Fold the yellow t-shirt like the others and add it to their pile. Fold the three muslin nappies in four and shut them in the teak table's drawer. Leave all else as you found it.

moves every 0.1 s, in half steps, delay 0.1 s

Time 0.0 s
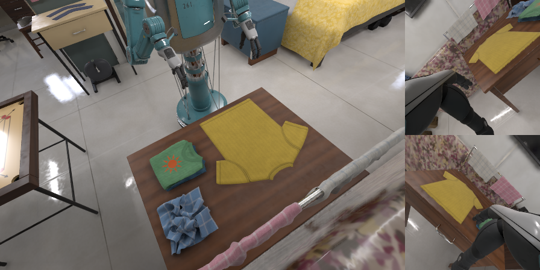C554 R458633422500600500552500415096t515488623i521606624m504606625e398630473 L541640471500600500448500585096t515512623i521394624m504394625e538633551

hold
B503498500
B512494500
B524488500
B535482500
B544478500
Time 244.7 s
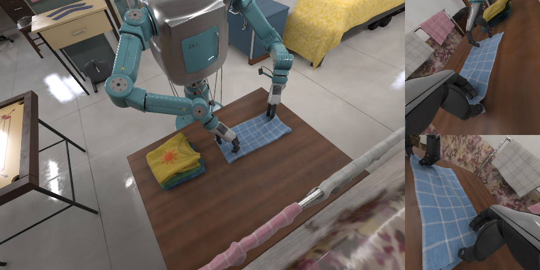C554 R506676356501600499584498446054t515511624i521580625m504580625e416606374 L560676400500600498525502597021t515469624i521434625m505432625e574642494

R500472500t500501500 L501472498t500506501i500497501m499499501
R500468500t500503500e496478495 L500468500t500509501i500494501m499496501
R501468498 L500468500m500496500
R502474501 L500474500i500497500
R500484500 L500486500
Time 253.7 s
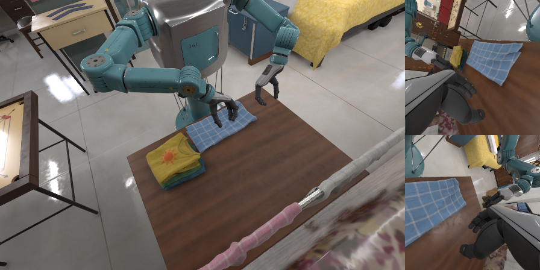C554 R506641361518589458574516565041t515519624i521574625m504574625e412584372 L553645390529589464592484536040t515481624i521426626m504425625e583622475

R522502479474472506500 L533496484494528474500
R522502479474472506500e536490498 L531496483494528474500
R523502477474472506500e533488498 L531498483495528475500
R523500477474472506500 L531498483497528473500
R520500478474472506500 L529498483495528472500
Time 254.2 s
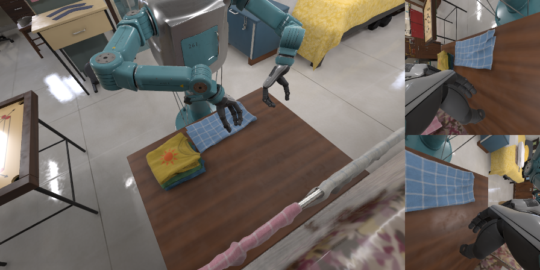C554 R513641355526578443554537576041t515519624i521574625m504574625e420582371 L562644385538578451592463513040t515481624i521426626m504425625e584617473

R520500478474474506500 L527496482494528474500
R518500478477474506500 L527496482495526475500
R518500478477474506500 L524496483495526475500
R515502479474474506500 L521496483495526475500
R515502481472482505500 L520496482492518473500
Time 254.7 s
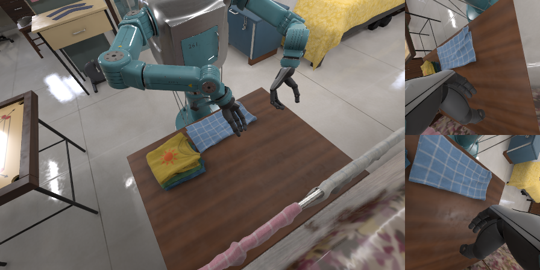C554 R518641348537566435532557576041t515519624i521574625m504574625e427582371 L569642379541566437581442493040t515481624i521426626m504425625e585613470

R516500480468490504500 L520498482490510472500
R517500483468494504500t500501500 L517498483490506469500
R515500481469496503500 L515496481490504469500
R514500483469496503500 L514496483489504470500
R514500483469496503500e519492504 L514498483490506472500
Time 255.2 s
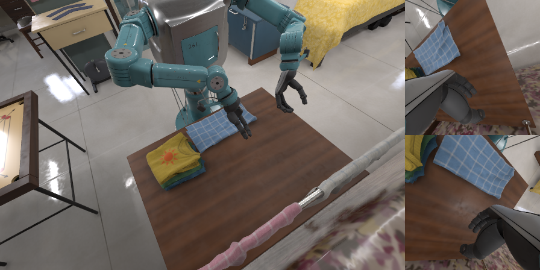C554 R523640343542548423521578560040t515519624i521574625m504574625e432580371 L574641374550548428562422491040t515481624i521426626m504425625e585611469

R514500483469494503500 L516498484490506472500t500499500m500501500
R514500483471494504500 L516498484490504472500t500501500i500501500m500500501
R511502484473496503500t500504500i500497500m500499500 L515498486489504473500t500499500m500501500
R511500484473496503500t499500500i500499500m500501500 L513498485491504474500
R510500485473496503500t499500500m500499500 L514498487493504475500
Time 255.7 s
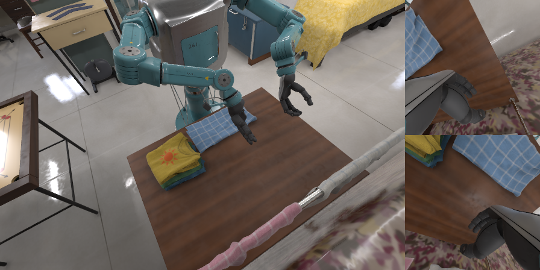C554 R526639338544527415516591537039t515520624i521574625m504574625e437580372 L578639369556527422540408497040t515481624i521427626m504426626e584611469

R510500485474496502500t500499500 L512498486493504475500
R510500485474496502500 L512498486491504477500t500499500
R510500485476496503500 L512498486491504477500
R509500487477496501500 L511498488493504478500
R507500486479496502500 L511498488493504478500i500501500
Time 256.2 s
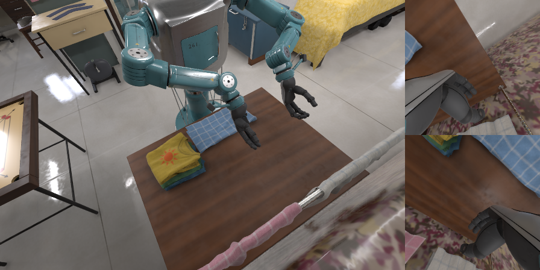C554 R529638334547508412512598516038t515520624i521573625m504573625e441582373 L582638365557508418519402503038t515480624i521427626m504426625e584612468

R508500488479496502500t500501500i500499500 L509498487492504480500m500501500
R508498488479498502500 L508498488494504481500
R506500487482498502500 L507498490495504482500
R506500487482496502500m500501500 L507498490494502484500
R505500489484496501500m500499500 L507498490494502484500t500499500
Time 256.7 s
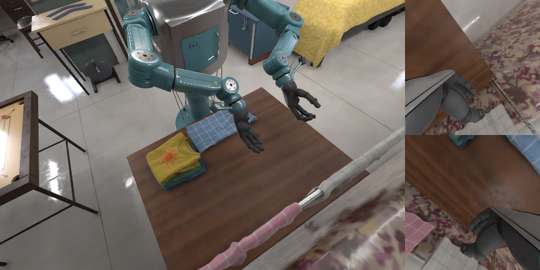C554 R531638330550493413509600497037t515521624i521572625m504573625e444585373 L584637362554493416502400509037t515480624i521428626m504427625e583613468

R504500491484498501500 L506500492495502487500
R503500495 L505500496497502491500
hold
hold
hold
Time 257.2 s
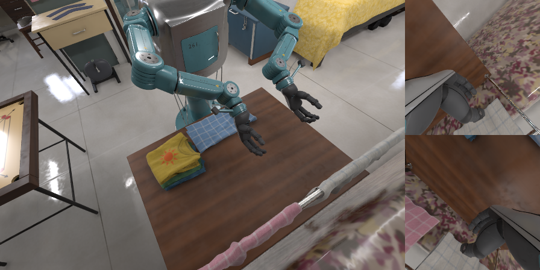C554 R532637328551485416508599487036t515521624i521572625m504572625e446587374 L585636361551485416492401513036t515479624i521428626m504427625e582614467

R500500500 B505500500
B517500499
B533500499
B544500498
B547500498
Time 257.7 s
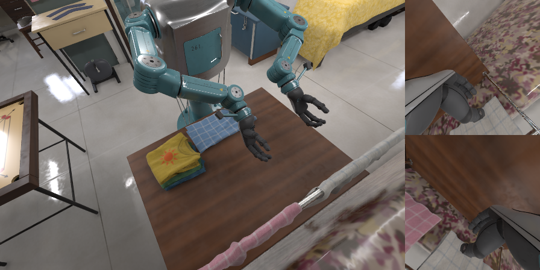C554 R537637320551485415508599487036t515521624i521572625m504572625e450587368 L590636352551485416492401513036t515479624i521428626m504427625e586614461

B541500498
B528500499
hold
hold
hold
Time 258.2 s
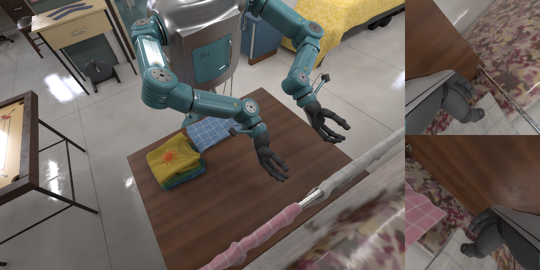C554 R544638306551485415508599487036t515521624i521572625m504572625e458587352 L598637338551485415492401513036t515479624i521428626m504427625e595614445

hold
hold
hold
hold
R500508500e495520497 L500508500
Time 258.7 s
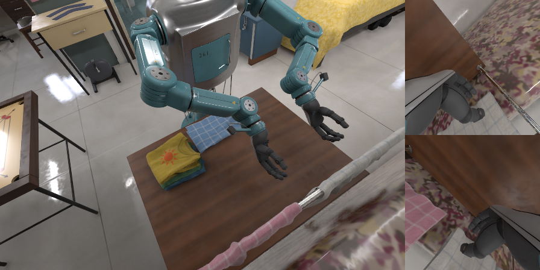C554 R544637307551485415508599487036t515521624i521572625m504572625e458587353 L597636339551485415492401513036t515479624i521428626m504427625e595614445

R501526498e487556491 L501526498e501532498
R501546498502500501500e481586485 L501544498502500501500e504554498
R499552497e481598485 L501552498e507562497
R500546500e482596488 L500548500e509560497
R500534500e484586489 L499534502e509556497
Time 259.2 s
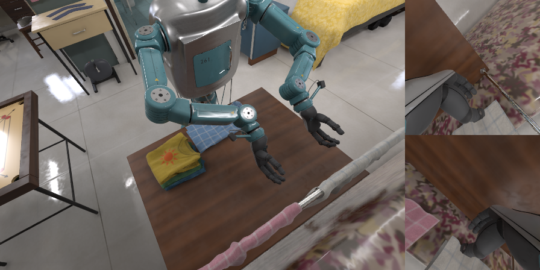C554 R544647307551486415507599488036t515521624i521572625m504572625e455603351 L597646338551486415493401512036t515479624i521428626m504427625e595623445

R499518502498500499500e486570493 L499518502498500499500e509542497
R499502502e488542499 L500502500e504518498
hold
R500498500498500499500
hold
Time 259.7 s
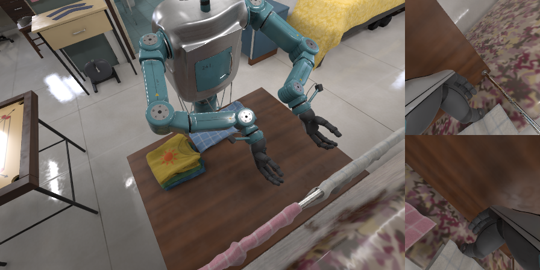C554 R544649307551485415508599487036t515521624i521572625m504572625e452617349 L597648339551485415492401513036t515479624i521428626m504427625e597631444

R500504500
R500500500 L500500500498500499500
R502500494495500497500 L503500495493500495500
R509502487488500492500m500501500 L511500488488500492500m500501500
R514506480482500488500m500500501 L514500483482500490500
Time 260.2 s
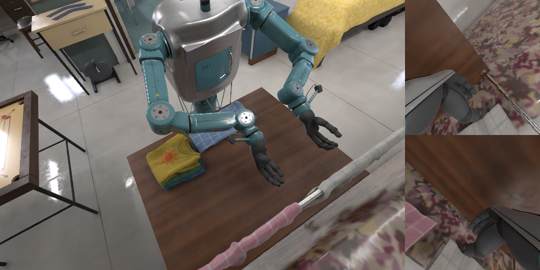C554 R544650306551482416509598485036t515521624i521572625m504572625e452618350 L598649338551481416490402516036t515479624i521428626m504427625e597632445

R516504477477500487500m500501500 L518500481479500488500i500501500m500499500
R517504475476500486500t500504500i500497500m500499500 L520500478476500486500t500499500m500501500
R518502474474500485500t500501500i500499500 L523498474475500483500m500501500
R520504475474498485500 L521500476475500483500m500501500
R518504474476500486500 L520500478476500486500
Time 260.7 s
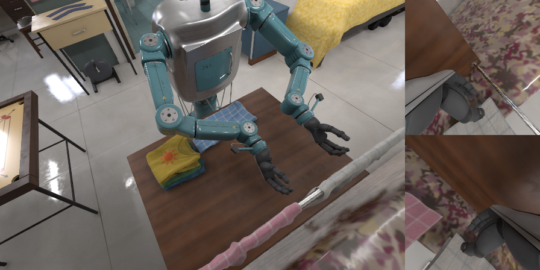C554 R549649300547458422521591464033t515523624i521571625m504572625e456624353 L603647332547458422478409535035t515478624i521429626m504429625e593636444

R515504479480500486500 L518498481477500487500
R511504484484500489500 L515498486484500489500
R507502490 L507500490490500493500
L502500497
R500500500500498500500
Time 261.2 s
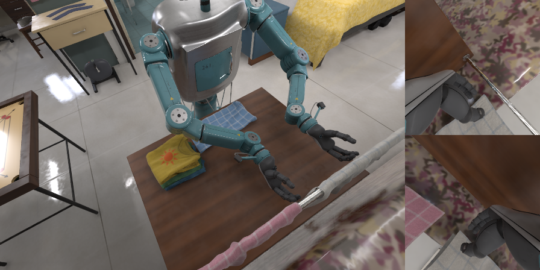C554 R552650295543444429529583452034t515522624i521571625m504572625e463629357 L606646328542443430470418549034t515478624i521429626m504429625e588639441

hold
R500500500500500500500
hold
hold
L502500501
hold
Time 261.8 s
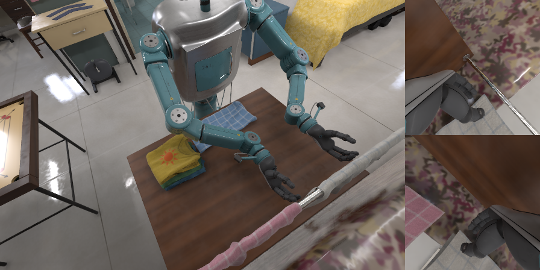C554 R552650295543444429529583452034t515522624i521571625m504572625e463629357 L606646328543443430470418549034t515478624i521429626m504429625e588639441

hold
hold
R503500492 L505500493
R507500486 L509500487
R511498481 L512500482
R512498479 L514500480
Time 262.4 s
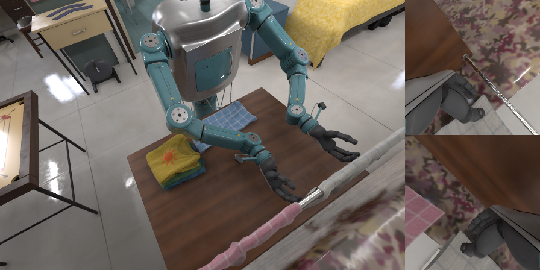C554 R552650294543444429529583452034t515522624i521571625m504572625e464629357 L607646327543443430470418549034t515478624i521429626m504429625e588639440

R512496479 L514498480
R511496481 L514498480
R509494487 L512496486
R507494490t500502500i500499500m500498500 L507496490t500498500i500501500m500501500
R505490493t500504500i500497500m500499500 L505490493t500495499i500504499
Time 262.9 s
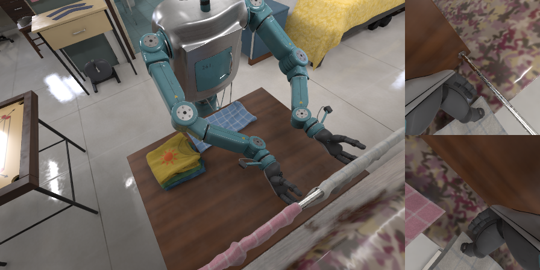C554 R555649289543443429529583452034t515522624i521571625m504572625e468628359 L610646322543443430470418549034t515478624i521429626m504429625e585637435

R502484497t500502500i500498500m500498500 L503486495t500498500i500503500m500502500
R501482498t500503500i500498500 L502482497t500498500i500502500m500501500
R499484497t501509498i500494499m500496499 L501484498t500493499i500505499m500503499
Rt500502500i500498500m500499500 L500490500t500499500i500502500m500501500
R500496500t500498500i500501500 Li500499500
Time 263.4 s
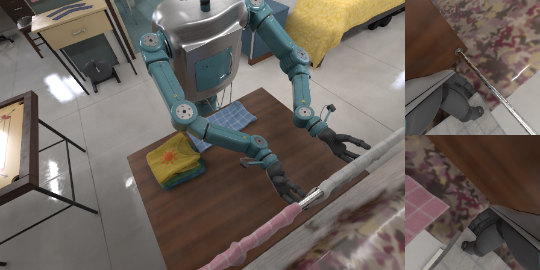C554 R556645288543444429529583452025t516528624i521567625m504569625e468626358 L611642321543443430471418549026t516473624i521433625m504431625e586635434

hold
Li500498500
Lt500501500
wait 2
R499500502
hold
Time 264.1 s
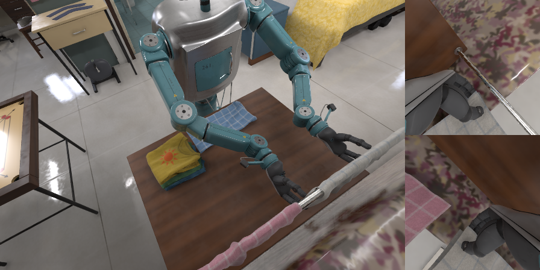C554 R556645288543444429529583452027t515526624i521568625m504568625e468626358 L611642321543443430471418549028t515474624i521432625m504431625e586635435

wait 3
Rt500505499i500497499m500499499 Lt500495499i500503499m500502499
Rt500501500i500499500m500498500 Lt500499500i500502500m500502500
Rt500503500i500498500m500499500 Lt500497500m500501500
Rt501508498i500495499m500497499 Lt501491498i500505499m500503499
Rt500499500i500499500m500499500 Lt500499500i500501500m500501500
Rt500499500 Lt500496499i500503499m500502500
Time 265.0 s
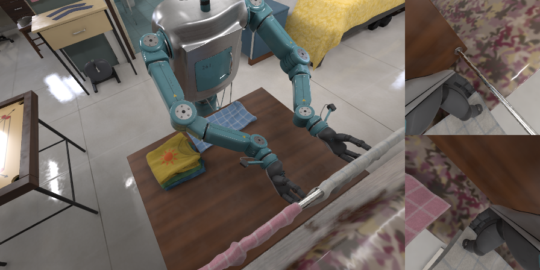C554 R556645288543444429529583452018t516532623i521564624m504566624e468626357 L611642321543443430471418549017t516468623i521436624m504434624e586635435

Rt500504499i500498499m500499500 Lt499503502i500500501m500502501
Rt501513497i500492498m500496499 L499500502t500498500i500502500m500501500
Rt501515496i500491498m500496499 Lt500502501i500499501
R499500502i500493498m500496499 Lt499500500
Rt500506498i500495499m500496499 Lt500495499i500503499m500502500
Rt500505499 Lt500499500i500502500m500503500
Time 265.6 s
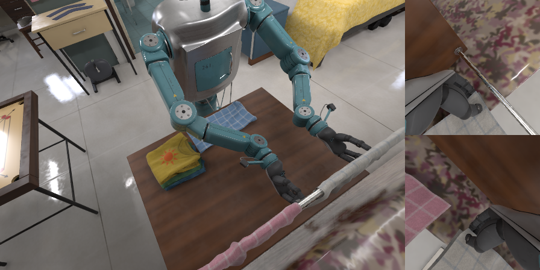C554 R556644288543444429529583452002t517543620i521557623m504562624e468626357 L611642321543443430471418549018t515469624i521436625m504435625e586635435

Ri499495499m500497500 Lt501495499i500504499m500501500
Rt500506498i499494498 Lt500502501i500500501m500501501
Rt500505499i500494499m500498500 Lt500498500i500502500m500501500
Rt501507498i500493498m500497499 Lt501491497i500506498m500504499
Rt501508497i500492497 Lt502483494i500511496m500506498
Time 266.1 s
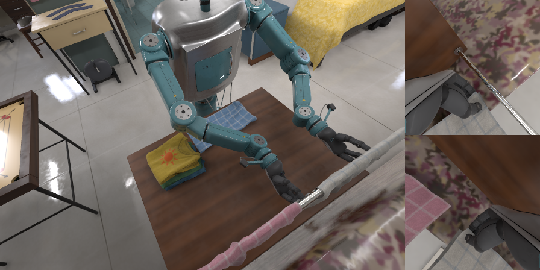C554 R555645288543444429529583452000t516543621i521557624m504558624e468626357 L611642321543443430470418549012t515466624i521439625m504438625e586635435

Rm500497499 Lt501486495m500505498
Rt500507498i500493498
Rt500508497i499492497 Li499506498m500502499
Rt500509497i499491497m500497499 L499498502
R499498502m500496499 Lt502492498i499507498m500502500
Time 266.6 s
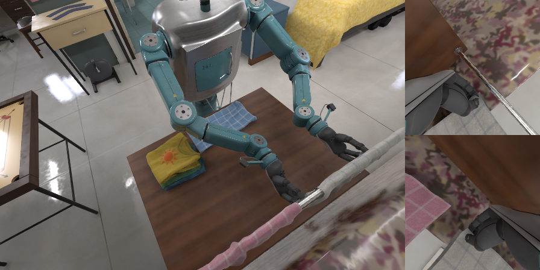C554 R555645288543444429529583452000t516543622i521557624m504557624e468626357 L611642321543443430471418549000t515456621i521445624m504444623e586635435

Rt501510496 Lt502492497
Li500508497m500502500
Ri500490496 Lt502491497i500509497m500503500
Lm500503499
hold
Lt502490496i499510497m500503499
hold
Lt502489496i499510496
Lm500503499
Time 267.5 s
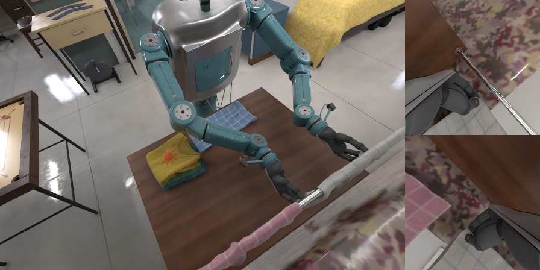C554 R555644289543444429529583452000t517543622i522556625m504557624e467626357 L611642322543443430470418549000t515456622i521446625m504446624e586635435

R499500502 L499500502i499510496
R494496508502500501500 L494496508502500501500
R490490515503500502500 L490492518505500503500
R482484522505500503500 L486488524507500505500m501504499
R481482528507500505500 L484486530507500505500t502488495
R480482530507500505500 L480484532507500505500
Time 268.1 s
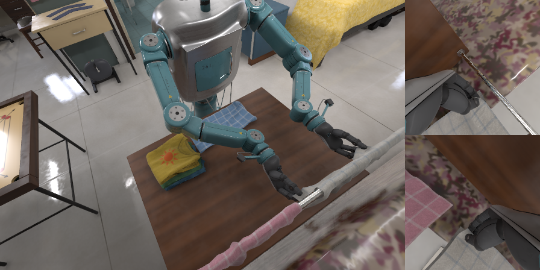C554 R553642292544447428528585454000t517543622i522556625m504557624e463625355 L608640326544447428473415546000t515456622i521445625m504446624e589635438

R481482528507500505500 L481484531506500502500i499511496m500503498
R483484525505500503500e477482487 L485486526505500503500
R486486520503500502500 L488490521505500503500
R492492512 L494494513
R496500502502500501500
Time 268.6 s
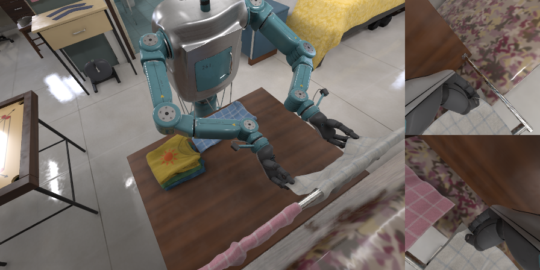C554 R549638299546452425525588459000t517543622i522556625m504557624e456621351 L604637333545452425475412541000t515456622i522446625m504446624e595634444

hold
hold
hold
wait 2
R497492508502500501500 L495492507502500501500
R493484514503500502500 L491484513503500502500
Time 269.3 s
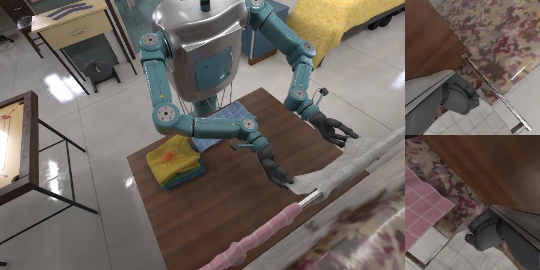C554 R548638299546452425525588459000t517543622i522556625m504557624e455621351 L604637333545452425475412541000t515456622i522446625m504446624e595634444

R489476516505500503500 L490476518505500503500
R488476518507500505500 L489476519507500505500
R486474520507500505500 L486474520507500505500
R485470521508500503500 L485472521507500505500
R484466523509500504500 L484468523508500506500
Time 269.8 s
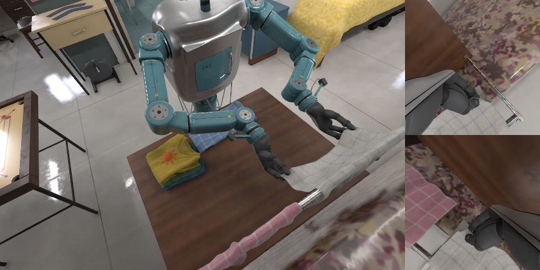C554 R545632304547458423522591464000t517543622i522556625m504557624e451617349 L601631338547458422478409536000t515456622i522446625m504446624e598632446

R485466526508500506500 L485466526509500504500
R483464525508500506500 L483464527511500505500
R483462527510500507500 L482462526510498507500
R482458526508502506500 L482460526508498506500
R482456529507502505500 L482460529507500505500
